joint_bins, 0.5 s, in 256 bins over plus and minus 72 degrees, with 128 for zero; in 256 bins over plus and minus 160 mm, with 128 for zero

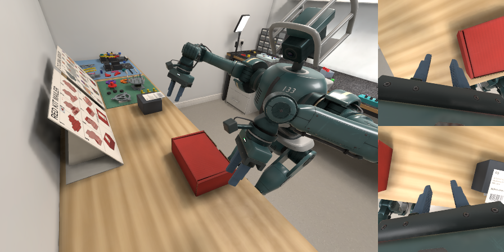R joints 110 53 -88 108 -92 91 27, 492 -236 164, 37 -2 -93, 42 -89 19, 40. L joints 113 51 -95 101 -89 85 17, 521 240 161, 37 -2 -93, -51 -84 -19, 40. Torso joints 243. Base. Camera 779 444 535, -39 -70 -59, -89 45 5

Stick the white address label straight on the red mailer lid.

128 128 128 128 128 128 128 92 128 128 128 128 128 128 128 93 128 154 93 125
